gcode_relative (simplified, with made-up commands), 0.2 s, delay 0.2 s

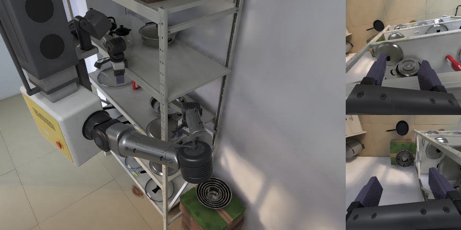R 337 -394 639, 0 0 -100, 0 100 0, 94. L 344 74 771, -4 3 -100, 50 86 1, 64. Base. Camera -324 -844 1484, 58 48 -66, 65 -76 1

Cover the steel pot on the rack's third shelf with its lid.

T2 G91 G1 X-5.5 Y3.6 Z-47.9 A-0.2 B-0.5 C-5.8 S64.3
